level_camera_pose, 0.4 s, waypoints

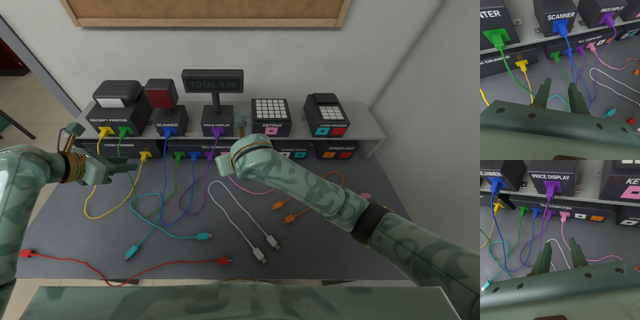R -22 428 320, -23 79 57, 92 -1 38, 34. L -324 432 311, 37 72 58, 84 0 -54, 34. Base. Head 0 53. Camera 629, 0 80 60, 100 0 0
R494607330477579557592499538034 L419608328537572558584500446034 B500500500 E500500

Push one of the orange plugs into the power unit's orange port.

R507605325453581535558499581034
